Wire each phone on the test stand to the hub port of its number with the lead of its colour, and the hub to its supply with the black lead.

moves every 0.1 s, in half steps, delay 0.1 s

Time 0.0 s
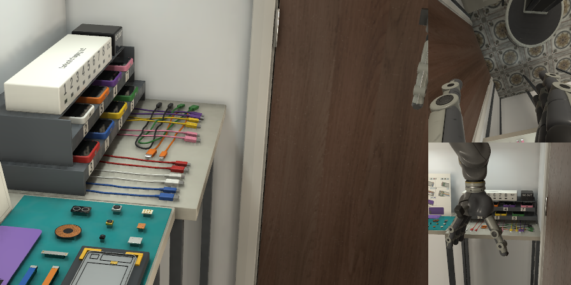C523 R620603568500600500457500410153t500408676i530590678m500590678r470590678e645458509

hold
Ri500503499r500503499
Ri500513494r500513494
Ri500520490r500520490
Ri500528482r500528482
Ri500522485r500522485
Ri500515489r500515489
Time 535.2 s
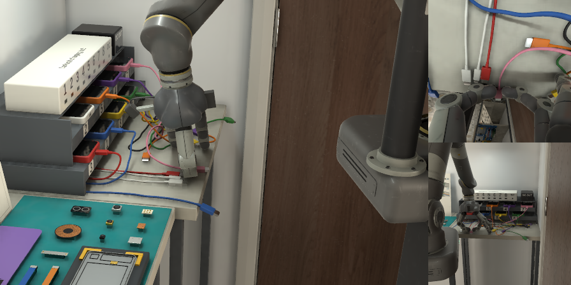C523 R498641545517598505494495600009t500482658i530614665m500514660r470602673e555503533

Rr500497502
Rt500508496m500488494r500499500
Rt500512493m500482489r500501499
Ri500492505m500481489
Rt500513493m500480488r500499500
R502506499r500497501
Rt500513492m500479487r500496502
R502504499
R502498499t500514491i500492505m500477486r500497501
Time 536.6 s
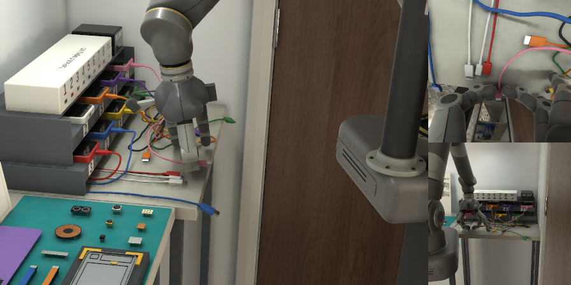C523 R498636546518598508490494599008t500483659i530602673m500514660r470595676e558501532

Rt500508495i500491504m500487493r500498501
Rt500507496m500488494
Ri500498501r500501500
hold
hold
R504484507507488500500
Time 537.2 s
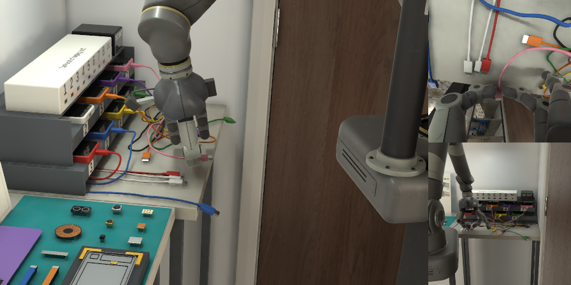C523 R499635546520597512487490599008t500482659i530594676m500514661r470594677e558501531

R509466514514476503500
R511452517518464505500t500508495m500487493r500501500
R508446524520454506500m500489493
R502446529517438508500m500487493
R497450533510424508500t500510494m500485491
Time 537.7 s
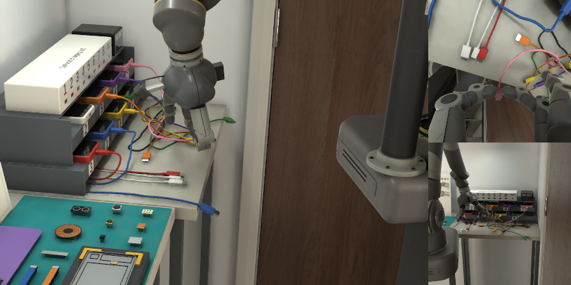C523 R500624551508595530457476587008t500482659i530594676m500514661r470595677e572493526

R493456535503422508500t500511493m500483489
R491462534500422507500t500513492m500480487
R488468534501430506500t500514491m500478486
R488472529500442504500t500515490m500477484
R485476526500446500500
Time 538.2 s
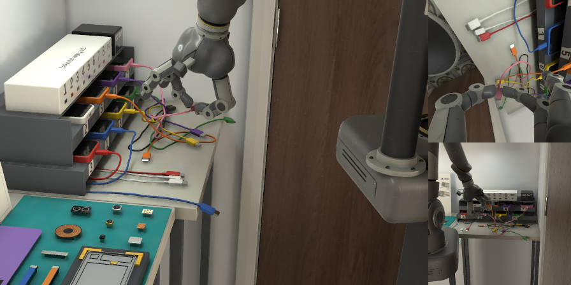C523 R497613560479594528412470538008t500482659i530594676m500514661r470595677e589487529

R482478528500448500500
R479480530502448499500
R477480531503448498500
R477480531503446498500
R472482531503444498500
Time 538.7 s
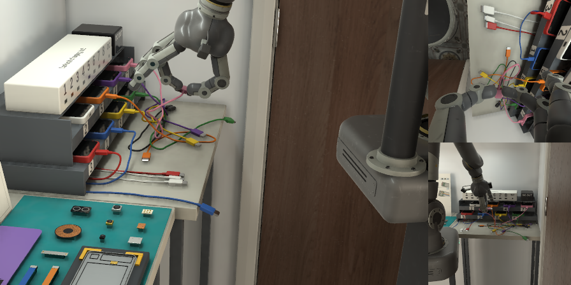C523 R491607568470594516405471490008t500482659i530594676m500514660r470595677e590487533

R469484534506444499500
R466484536508442497500
R461486536508438495500
R454490536508432495500
R447496536509428492500
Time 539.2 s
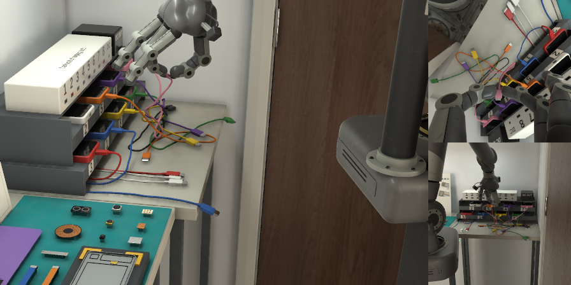C523 R481603577468595504425477438008t500482659i530594676m500514660r470595677e583491544

R441500534511426491500e443538559
R439502531512428490500
R447504524514436491500
R457504518514448491500
R466504510511460491500
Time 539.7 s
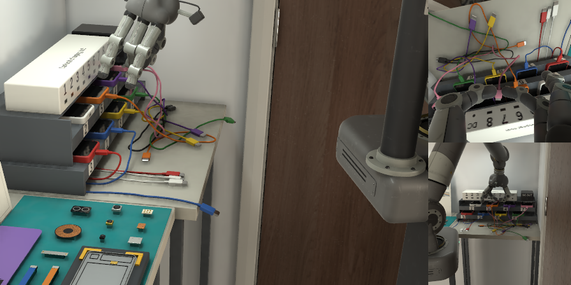C523 R466604585477597496478491403008t500482659i530594676m500514660r470595677e568502558

R473504503509472492500
hold
R498498501503498501500
R502498499t500513492i500499501m500480487r500499500
Rt500510494i500497501m500485491r500498500
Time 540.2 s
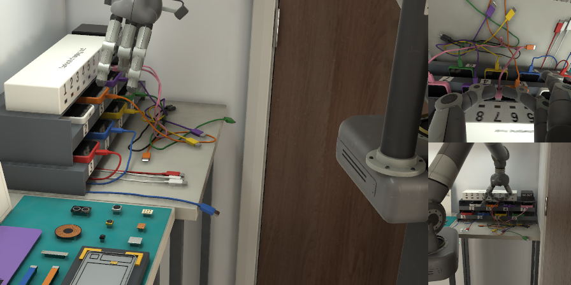C523 R462604586482598498495497400008t500482659i530594676m500514660r470595677e564505559

Rt500507496i500498501m500488494
hold
Ri500506498r500507497
Ri500514493r500514493
Ri500514493r500514493
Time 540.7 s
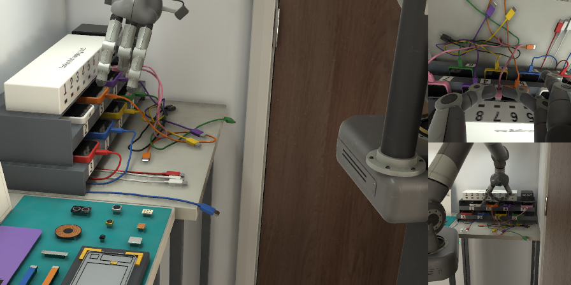C523 R461604585482598498495497400008t500482659i530598675m500514661r470599674e564505559

Ri500514492r500514492
Ri500513491r500513491
Ri500513491r500513491
Ri500513490r500513490
hold
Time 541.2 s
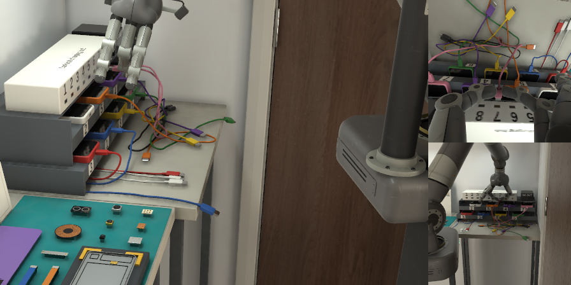C523 R461604585482598498495497400008t500482659i530619662m500514661r470620661e564505559

Ri500508493r500507494
hold
hold
R489498502499500503500
R479498504500500507500
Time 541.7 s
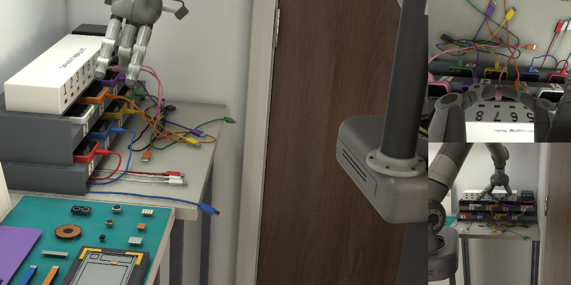C523 R460604585481598498495497400008t500482659i530626655m500514661r470627655e563506559

R479500504
R485500502
R489498502
R494500501502500503500
R499500498502500515500
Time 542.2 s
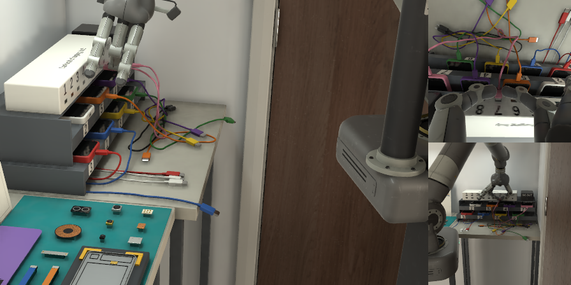C523 R456604586479598498495497400008t500482659i530626655m500514661r470627655e562507560

R502500499503502527500
R502500499505502537500
R502500499506502543500
R503500498505502546500
R502502499505504546500
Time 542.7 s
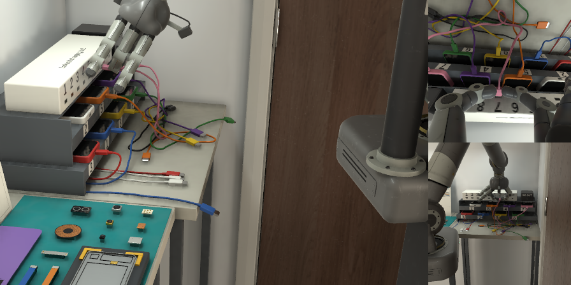C523 R456604586447585502494499400008t500482659i530626655m500514661r470627655e577499560

R502502499507504541500
R500500500507504533500
R500500500504502518500
hold
hold
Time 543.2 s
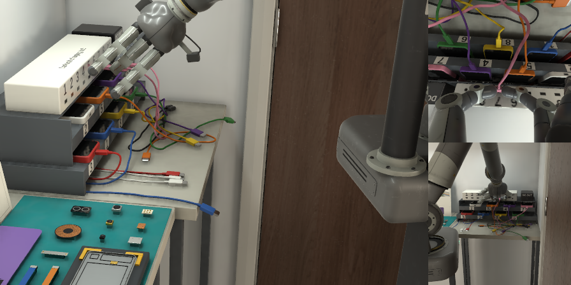C523 R456604586429570507491501400008t500482659i530626655m500514661r470627655e585498565

R498500501
Rt500503499i500498502m500497499r500498502
R494500501498498501500t500506497i500495504m500492496r500496504
R489500502t500509495i500493506m500486492r500492507
R486500504497494499500t500513493i500493506m500480488r500491508
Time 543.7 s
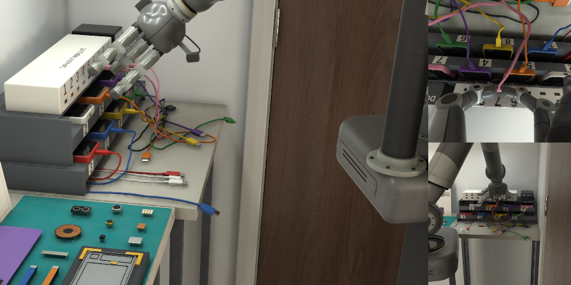C523 R456604586428569506491500400008t500482659i530622659m500514661r470623659e585499567

R482500502496492500500t500515491i500492506m500478486r500492507
R479502504496490500500t500516490i500492506m500476484r500492506
R476500503496488500500i500492506r500492506
Ri500492505r500494504
Ri500492505
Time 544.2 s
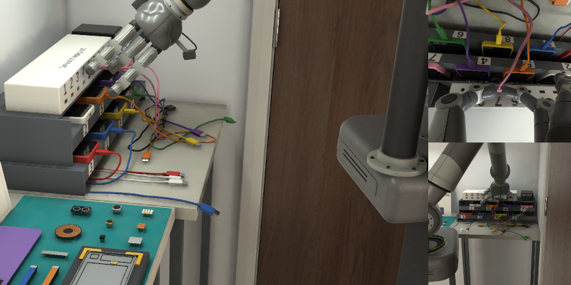C523 R454604586428570498499496400009t500483658i530611667m500515661r470609670e586504575

Ri500492505
R484502501i500492505r500502499
Ri500492504
Ri500491504
R486502500t500512494i500496502m500480489r500502499
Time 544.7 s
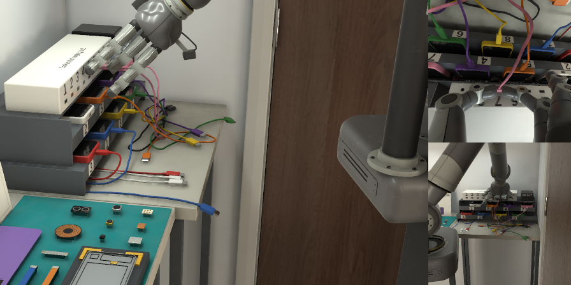C523 R454604586428570498499496400009t500483658i530598674m500515661r470606671e586504575

R493500500t500504498i500502499m500493497r500499500
R500500500t500499500i500506498m500501500r500498501
R502502499500498500500t500498500i500505498m500502500
R504500500t500496500m500504500
R506494499t500495500m500505500
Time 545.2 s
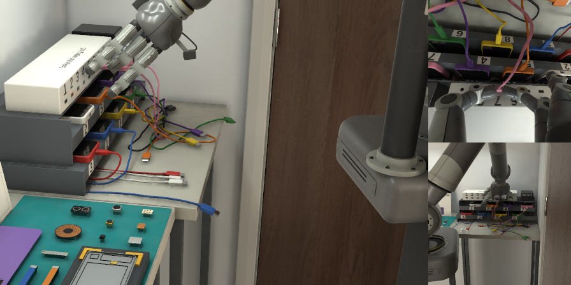C523 R454604586428569498500496400012t500481658i530602673m500516661r470605672e587504575

R508488497501500497500t500497500i500508495r500507495
R512480497501502487500i500515490r500513491
R518472496502506473500i500516489r500513490
R532464491499514461500i500514490r500512491
R549462491495526454500i500509493r500508493e481466413
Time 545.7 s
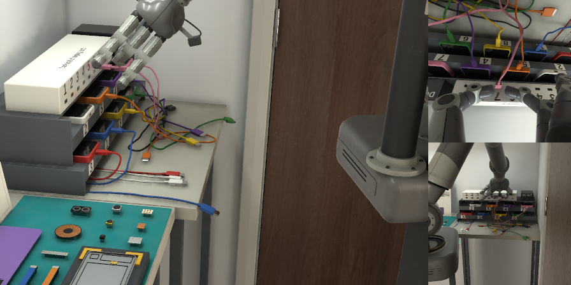C523 R459598585441581501494497400018t500478658i530619662m500520661r470618663e585496561

R574472489483550458500i500505495r500506495e498472426
R594490488473576468500i500502498
R598502483466588476500i500503497r500504496
R595508483464594480500i500503497
R588516485466598484500i500505496
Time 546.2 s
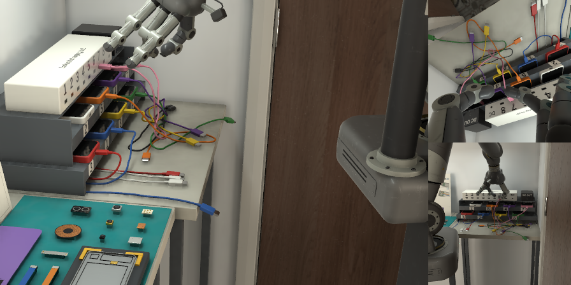C523 R483596581469595506431482430018t500478658i530621660m500520661r470622660e589490544

R578520484470598486500r500504496
R566524485475596490500
R554528488480592491500
R540530489486584492500
R530530488490580492500
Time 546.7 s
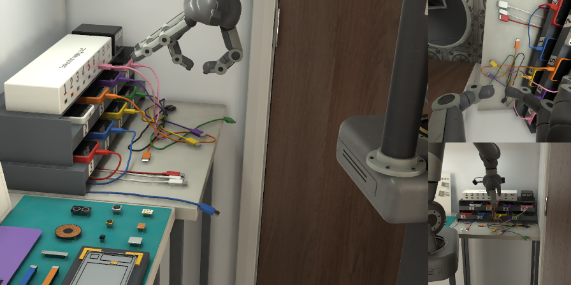C523 R500603578483598506403482514018t500478658i530624658m500520661r470621660e592488538

R524528490494578494500
R518528491497574492500
R514530491501572490500
R508532490501574490500
R506534491501580490500
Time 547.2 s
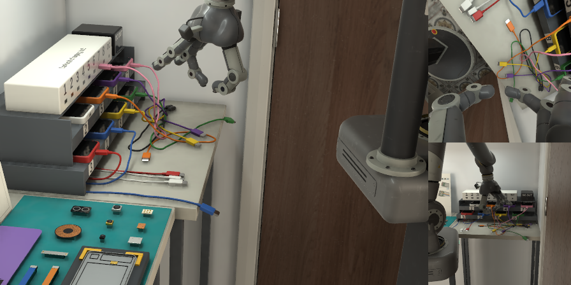C523 R506611576497599512436489576019t500478658i530624658m500520661r470621660e586489539

R505538492500586488500
R499544494497594488500
R492546495497598488500
R490546495496592490500
R488542496497582492500
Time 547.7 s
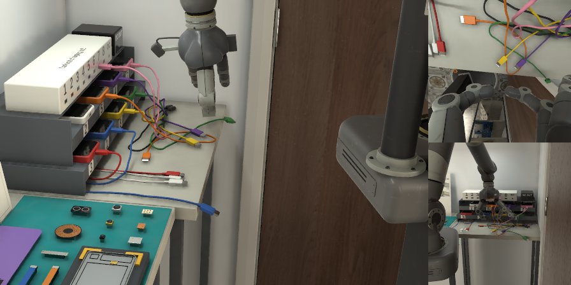C523 R505623574516599503518494598018t500478658i530624658m500520661r470621660e569497544

R487536499496572493500
R488530500495558496500
R493522500498546497500
R496516498499532498500
R497508499498516501500
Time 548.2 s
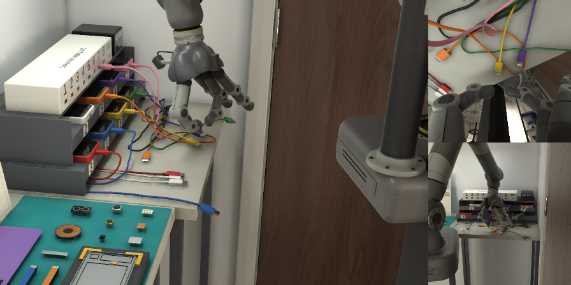C523 R503631573519598491565494576018t500478658i530624658m500520661r470621660e561503548

hold
R500500500500500500500
hold
R500500500
hold
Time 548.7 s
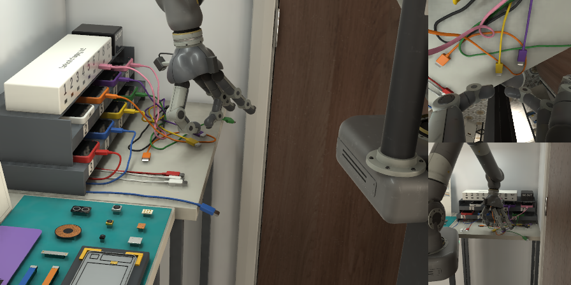C523 R502631573519598490566495575018t500478658i530624658m500520661r470621660e561503548

hold
R498500501
R493504507501500502500
R486510516503500505500
R481514519506500506500
R478514521506500506500
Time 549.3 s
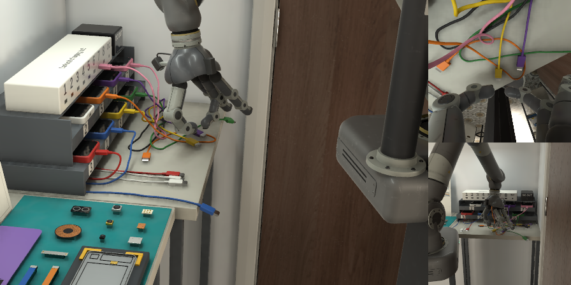C523 R500633576517598492566495575018t500478658i530624658m500520661r470621660e559504549

R478516521506500506500
R482516521504500507500
R489518512
R496520505
R498518501503500501500
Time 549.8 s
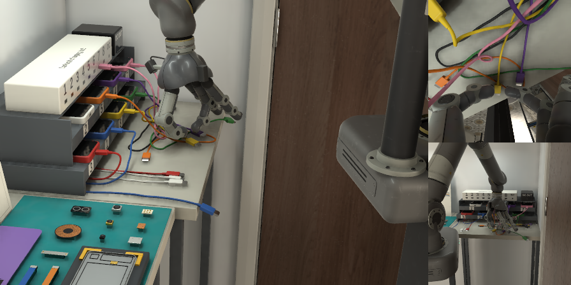C523 R495638580513599495566495575018t500478658i530624658m500520661r470621660e556507551

R500512500
hold
hold
hold
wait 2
R500502500500502500500t500505500i500501499m500494499r500503497
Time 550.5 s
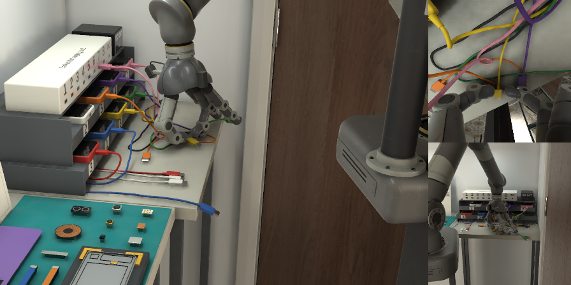C523 R495640580513599496566495575018t500478658i530624658m500520661r470621660e555508551

R500502500500504500500
hold
Rt500504500m500495500r500504496
Rt500501498m500496498r500504496
Rt500501498i500499500r500502498
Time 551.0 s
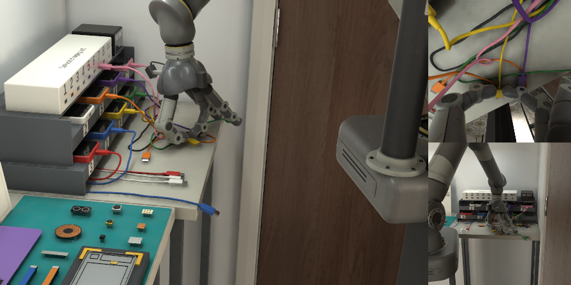C523 R495640580512599496568495573009t500482658i530623659m500514660r470620661e555508551

Rt500503498i500499501m500494497r500501499
Ri500499501r500501499
Rt500505498i500500499r500501499
Ri500499501m500493497r500501499
R500496500
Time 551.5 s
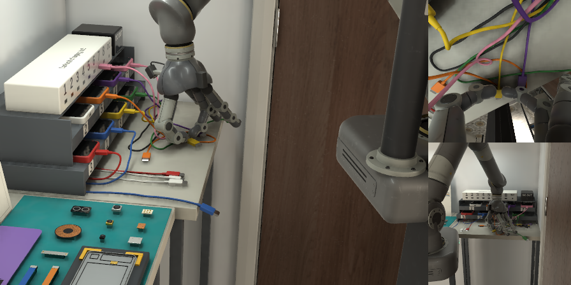C523 R495640580513599496568495573009t500482658i530619662m500514660r470616664e555508551

R502490499499500498500t500506497i500494504m500491496r500501499
R507486496494500494500i500497502m500490495
R509484492489500490500
R512484490489496483500t500508496i500495503m500489494r500502498
R515484486490492480500
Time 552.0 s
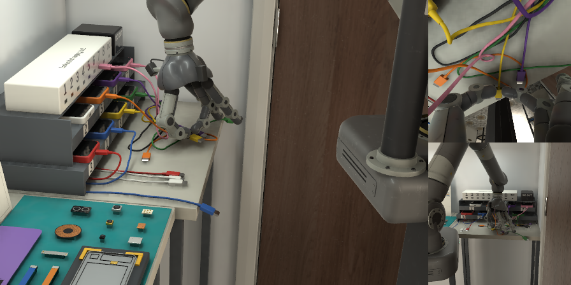C523 R497636578520597490566494574009t500482658i530615664m500514660r470613666e555509552

R510490489494494487500t500509495i500493505m500487493r500502498
hold
Rt500510495i500496503m500486492r500503497
hold
Rt500510494i500497502m500484491r500504497
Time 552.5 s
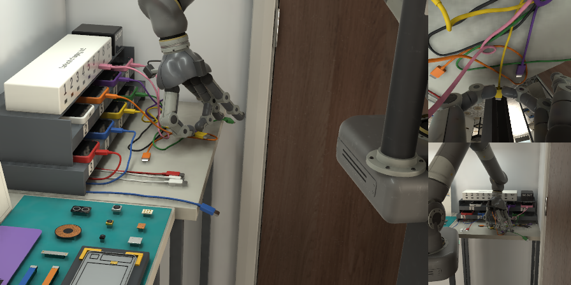C523 R499635577526596489564492576008t500482659i530607670m500514660r470609669e553510552

hold
R502500499499498498500t500511493i500498501m500483490r500504497
R515494493500494496500
R528488485500488493500t500512492i500498501m500481489r500503498
R542480476501482490500t500513492i500497502r500502498
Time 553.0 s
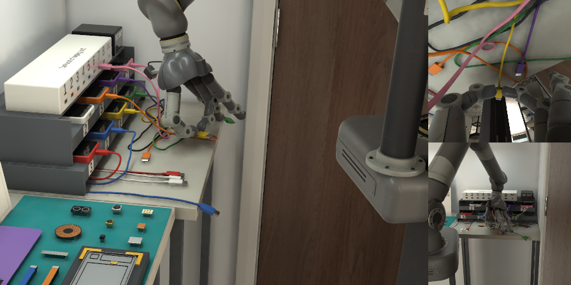C523 R502634575529595490560490579008t500482659i530605672m500514660r470609670e554509551

R548474475501472487500i500496502m500480488
R539466480506450491500
R529460489511430495500t500514491m500479487r500495503
R517458497514418500500i500497501m500478487r500492505
R503460505516414507500
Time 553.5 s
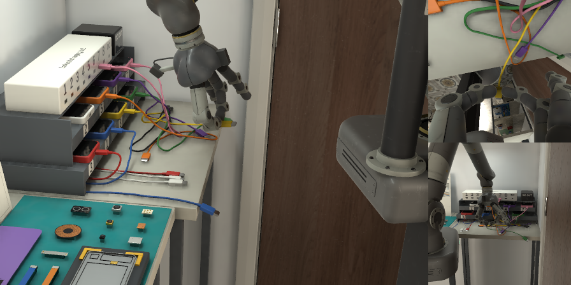C523 R511625572533593515512481597008t500482659i530600674m500514660r470607670e563499541

R495460510514412510500t500515490i500496502m500477485r500494503
R492460514509412511500r500495502
R487460517505412511500
R482462521501414513500i500498501r500495502
R479466520499422510500
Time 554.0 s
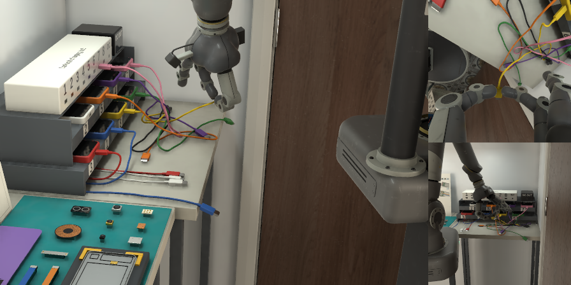C523 R507614577499593536438471573008t500482659i530596676m500513660r470599674e584489533

R481470522498432508500r500496502
R478474521497438507500
R477478519498444504500
R476480518498448501500
R474482519497448499500
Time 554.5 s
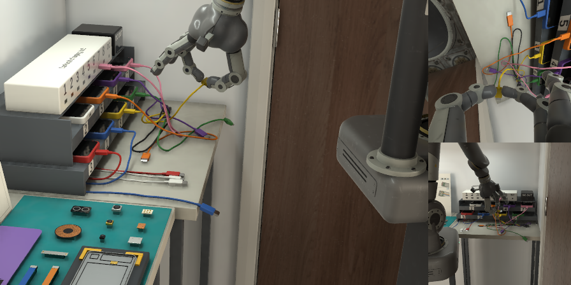C523 R501607581476593526409469527008t500482659i530595676m500513660r470595676e593487533

R472482520499446498500
R470484519502442499500
R467484518503440498500
R463486521505438497500
R457486522507432496500
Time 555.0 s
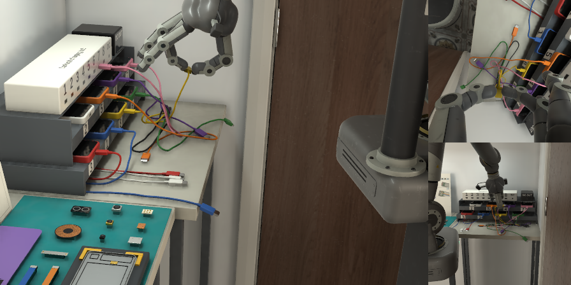C523 R491603586468594513408472473008t500482659i530595676m500513660r470595676e591488540

R452488521510426496500
R444492523511420495500
R437496523512416493500
R434502523515418493500
R438504518515426493500
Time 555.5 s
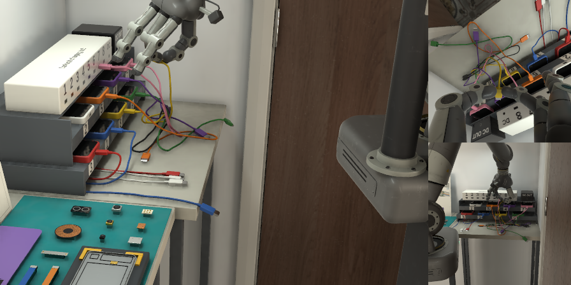C523 R475601592470595499452484414008t500482659i530595676m500513660r470595676e580497558

R447504514513438494500
R454506510513450494500
R464506506512460493500
R475504502509472492500
R488502500
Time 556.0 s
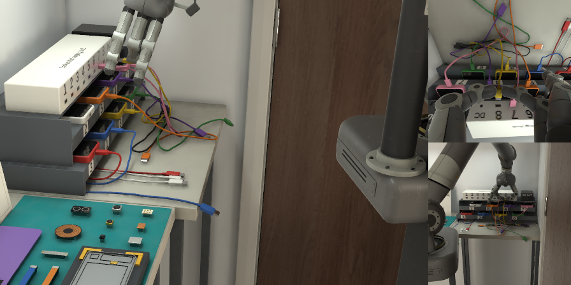C523 R464603594479598497494496400008t500482659i530595676m500513660r470595676e569506566

R498500501
hold
hold
Ri500513493r500512494
Ri500514492r500514492
Ri500514492r500514492
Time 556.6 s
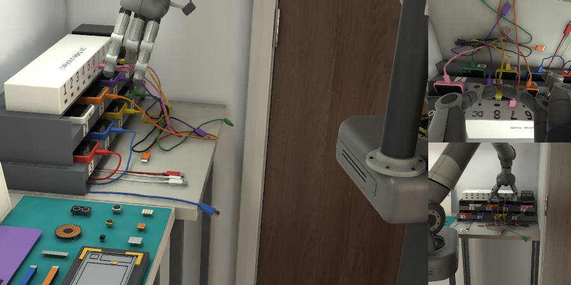C523 R464603594479598497495496400008t500482659i530601673m500513660r470600674e568507566

Ri500513491r500513491
Ri500513491r500513491
Ri500512491r500512491
Ri500509493r500509493
Ri500507494r500507494
